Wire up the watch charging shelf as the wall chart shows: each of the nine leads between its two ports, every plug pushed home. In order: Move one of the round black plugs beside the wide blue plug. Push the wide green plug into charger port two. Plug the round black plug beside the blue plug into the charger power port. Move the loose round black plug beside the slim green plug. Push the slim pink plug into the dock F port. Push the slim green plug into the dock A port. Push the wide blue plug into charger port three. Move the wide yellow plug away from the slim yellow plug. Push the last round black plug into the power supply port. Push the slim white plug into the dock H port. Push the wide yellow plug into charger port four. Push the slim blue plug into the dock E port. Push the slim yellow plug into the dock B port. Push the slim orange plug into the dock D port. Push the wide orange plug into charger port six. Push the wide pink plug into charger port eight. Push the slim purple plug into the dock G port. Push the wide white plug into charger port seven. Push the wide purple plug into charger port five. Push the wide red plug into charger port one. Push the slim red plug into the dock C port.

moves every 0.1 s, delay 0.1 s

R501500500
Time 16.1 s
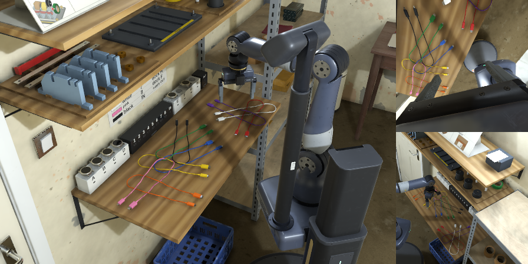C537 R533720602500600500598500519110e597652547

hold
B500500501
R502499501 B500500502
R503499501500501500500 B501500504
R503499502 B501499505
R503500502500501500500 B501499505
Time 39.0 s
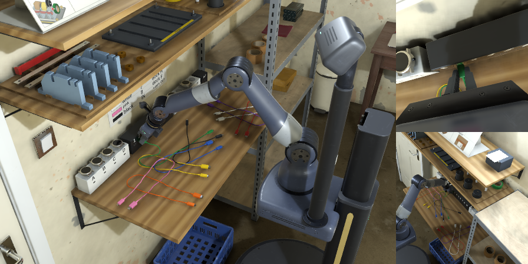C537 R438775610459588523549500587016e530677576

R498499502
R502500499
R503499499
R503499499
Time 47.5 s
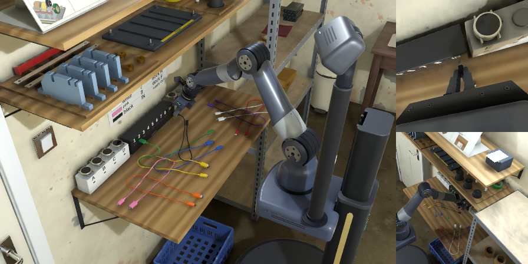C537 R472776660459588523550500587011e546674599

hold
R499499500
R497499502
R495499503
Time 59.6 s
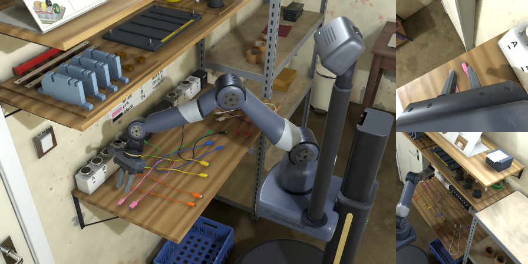C537 R427771533470588464424500564028e523682557

R499516499
R501508501
hold
hold
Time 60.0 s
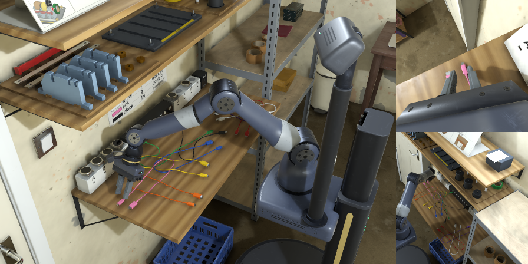C537 R426777532471588463422500563028e519687556

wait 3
R502498501
hold
R501498501
hold
hold
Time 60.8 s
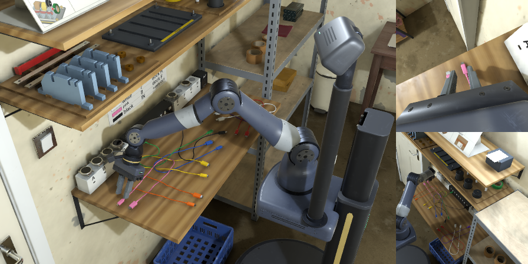C537 R426777533471588463422500563028e519687556

R500502500500498501500
R498507500500496501500
R497513500500495500500
R497516500500495500500
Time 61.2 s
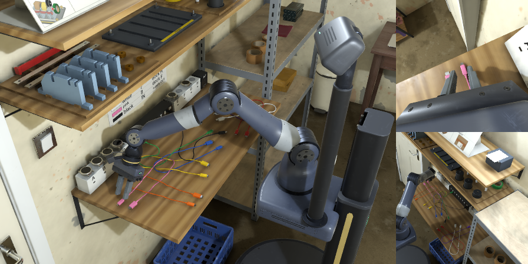C537 R425778532471588462420500560028e518688557

R499513500
R500509500
hold
hold
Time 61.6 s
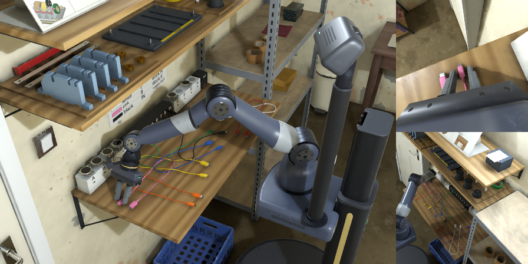C537 R424784532473588461418500557028e515692557

R501501500500500500472
hold
hold
hold
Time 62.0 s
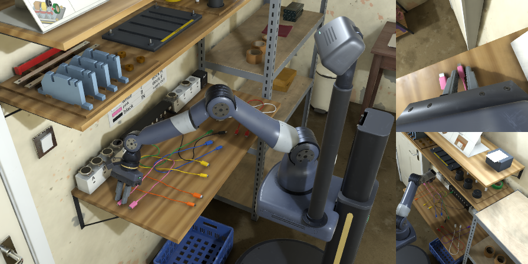C537 R424784532473588461418500557016e515692557

hold
R502501500
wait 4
R502495500
R502487500
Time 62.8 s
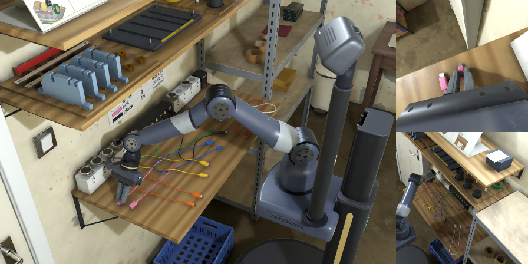C537 R424784532473588461418500557012e515692557

R503472503
R505462509500502500500
R509461519500505500500
R514467529500508500500
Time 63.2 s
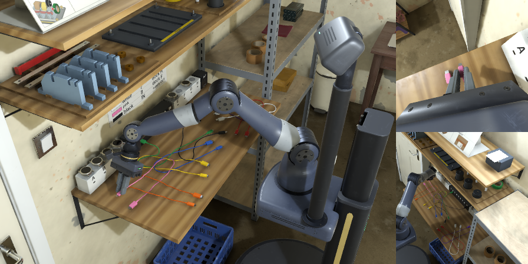C537 R425772535472588462419500559012e519687558

R519479540500511500500
R522490548501513499500
R524496553501514499500
R524499552500515500500
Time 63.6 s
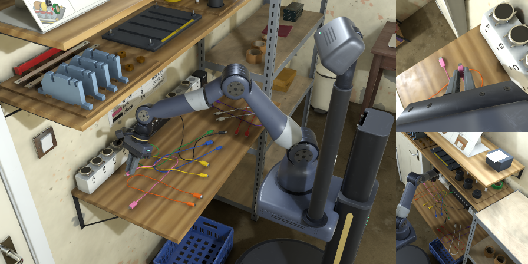C537 R433765553466588468430500572012e528677564

R524500552500515500500
R524499552501514500500
R523499553501514500500
R523499552500515499500
